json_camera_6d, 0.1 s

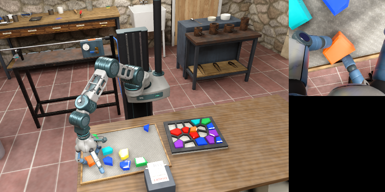R -280 325 1161, 6 84 55, -76 39 -52, 34, tips 0 -25 156, 122 0 140, 0 28 157, -122 0 140. Base. Camera 1729, -5 -83 -55
{"arm": {"position": [-0.280, 0.325, 1.161], "rotation": [0.651, 0.385, -0.653, -0.757, 0.393, -0.523], "gripper": 0.034, "thumb": [0.000, -0.025, 0.156], "index": [0.122, 0.000, 0.140], "middle": [0.000, 0.028, 0.157], "ring": [-0.122, 0.000, 0.140]}, "base": [0.000, 0.000, 0.000]}

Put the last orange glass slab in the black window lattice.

{"arm": {"position": [-0.280, 0.324, 1.162], "rotation": [0.652, 0.385, -0.654, -0.757, 0.393, -0.523], "gripper": 0.018, "thumb": [0.000, -0.005, 0.147], "index": [0.115, 0.000, 0.146], "middle": [0.000, -0.002, 0.140], "ring": [-0.114, 0.000, 0.145]}, "base": [0.000, 0.000, 0.000]}
